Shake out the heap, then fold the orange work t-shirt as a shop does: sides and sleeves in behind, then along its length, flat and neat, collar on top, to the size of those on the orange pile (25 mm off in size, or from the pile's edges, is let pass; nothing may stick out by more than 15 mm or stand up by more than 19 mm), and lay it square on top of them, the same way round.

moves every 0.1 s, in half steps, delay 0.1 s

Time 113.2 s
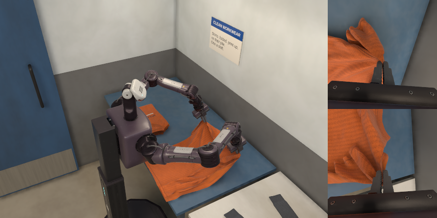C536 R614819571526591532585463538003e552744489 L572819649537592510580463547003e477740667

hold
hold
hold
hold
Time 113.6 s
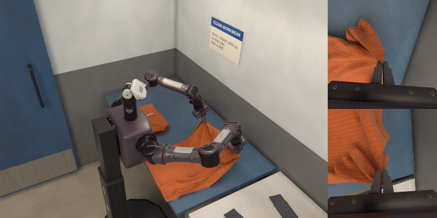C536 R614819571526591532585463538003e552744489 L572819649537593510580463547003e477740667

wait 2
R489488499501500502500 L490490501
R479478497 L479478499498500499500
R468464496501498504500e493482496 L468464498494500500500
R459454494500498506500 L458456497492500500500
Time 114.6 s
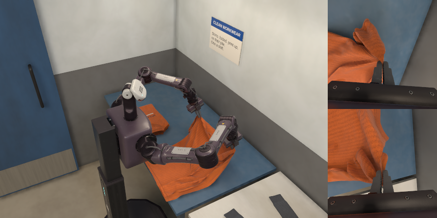C536 R602805569520592533586467539003e548740483 L560805648537593503581467549003e465735673

R446438491500500508500 L445440494488500503500e454480514
R447438493500498508500e484472494 L445440494488500501500e450470507
R447438493500498508500e478460493 L445438496490502501500e449468503
R444438492500498508500e473458493 L443438494490502503500e448470499
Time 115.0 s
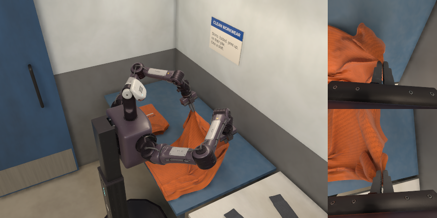C536 R591792567515593534587472539003e544735479 L548792646536593495581472551003e454730676

R442440490503498510500e470462487 L442440492488502501500e448474499
R441442488507498511500e473476482 L441442488488502501500e444480500
R441442488507498511500e478488481 L441444488488502501500e446482498
R441444487507498511500e483494484 L441444488487502499500e443484496
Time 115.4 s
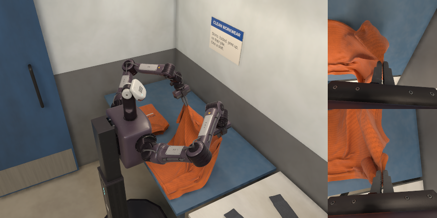C536 R580780566509593536589476540003e537728475 L538780645535593487582476552003e440724676

R441444488507498511500e481492484 L441444488487502499500e448492499
R441444488507498511500e475486484 L441444488488502501500
R446450489506498509500e478488487 L446450489488502501500
R454456491504498509500 L454456489490502501500
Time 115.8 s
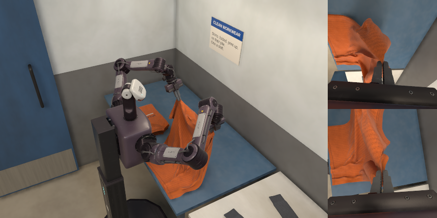C536 R566766562501591542590481540003e532727470 L523766642535591477583481553003e427723676

R465466493504498507500 L465466493494502500500
R478478495503498505500 L476478496496500501500
R489488497 L487488497
L496494499498500501500
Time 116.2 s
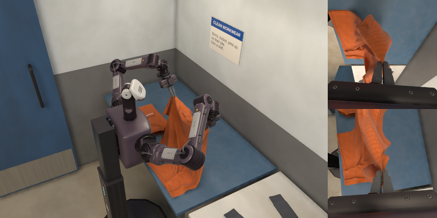C536 R559759561496589545590484540003e529726468 L516759640536589472583483553003e422724677

hold
hold
L498500499
hold
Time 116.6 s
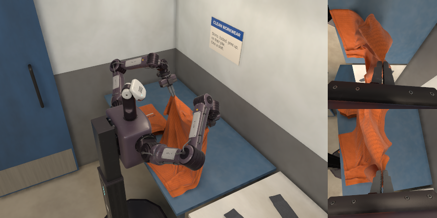C536 R558758561495589545590485540003e529726468 L515758640535589471583484553003e422724677

hold
hold
hold
hold
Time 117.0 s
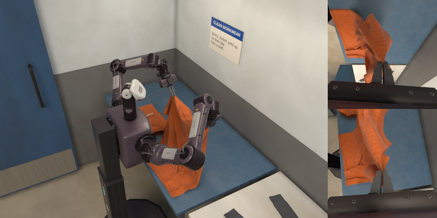C536 R558758561495589545590485540003e529726468 L515759640535589471583484553003e422724677

hold
hold
hold
hold
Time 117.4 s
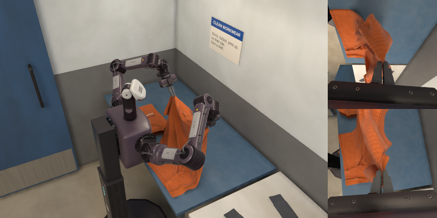C536 R558758561495589545590485540003e529726468 L515759640535589471583484553003e422724677

hold
hold
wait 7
R496494499 L498494499
R496486499e499484502 L498486499e501484498
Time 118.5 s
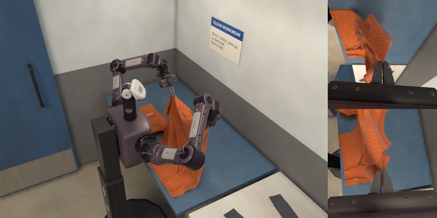C536 R558758561495589545590485540003e529726468 L515759640535589471583484553003e422724677

R498476499e501472502 L498474499e502472499
R498466499e502464501 L496466499e502464501
R498458499e501458504 L496458501e502458499
R498450501e500452506 L498450501e505454497
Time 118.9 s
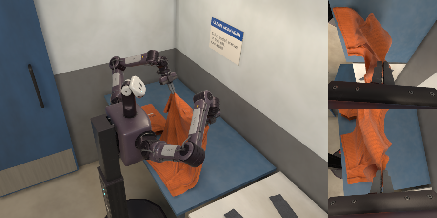C536 R558752561495589545590485540003e529721468 L515752640535589471583484553003e422719677

R496450499e502454506 L498450499e505456497
R496456499e501458504 L498458499e504458499
R498460499e503458503 L498460499e504460499
R498460499e503458503 L498458499e504460499
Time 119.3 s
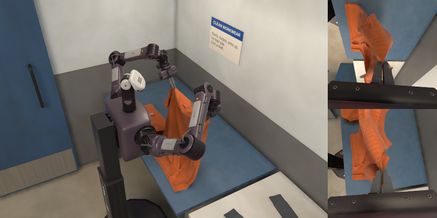C536 R558742561495589545590485540003e529711469 L515742640535589471583484553003e422709676

R498458499e501458504 L496458499e504460499
R498460499e501460504 L496460499e502460499
R496462501e503460503 L498462499e502462501
R496460501e503460503 L498460499e504460501
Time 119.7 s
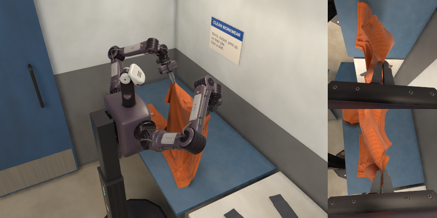C536 R558733561495589545590485540003e529702469 L515733640535589471583484553003e422700676

R498458499e501458504 L498458501e504458499
R498460499e501460502 L498460501e504460499
R498460499e501460504 L496462499e504460499
R498462499e502462501 L496464499e502462501
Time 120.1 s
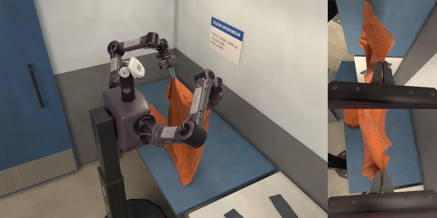C536 R558724561495589545590485540003e529694469 L515724640535589471583484553003e422692676

R496460499e502458501 L498460499e504460501
R496458499e501458504 L498458499e504458499
R498458499e501460504 L498458499e504458499
R498460499e503460503 L496460499e504460499
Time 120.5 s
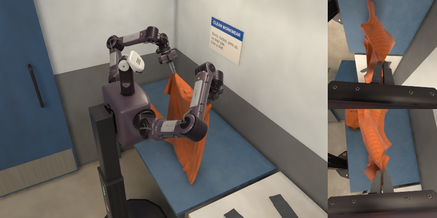C536 R558715561495589545590485540003e529685469 L515716640535589471583484553003e422683676

R498460499e503458503 L496460499e504460499
R496464499e502460501 L498464499e502462501
R496472499e504464499 L498472499e501464504
R498482499e502476499 L496482499e502476501
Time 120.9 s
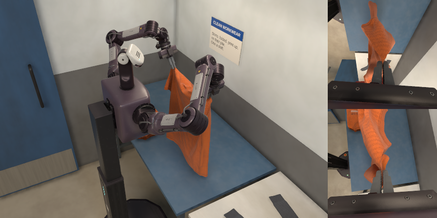C536 R558707561495589545590485541003e529676468 L515707640535589471583484553003e422674676

Re501490502
hold
hold
hold
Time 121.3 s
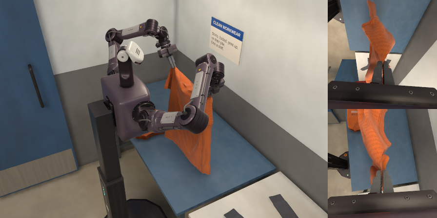C536 R558706561495589545590485540003e529674468 L515706640535589471583484553003e421672677

hold
hold
hold
B495500500
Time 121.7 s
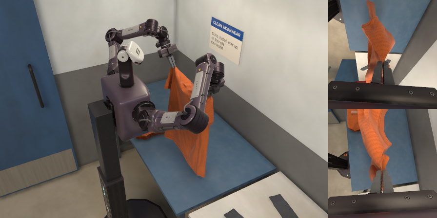C536 R558706561495589545590485540003e529673468 L515706640535589471583484553003e421671677

B487500500
B477500500
B468500499
L486494493 B459500499
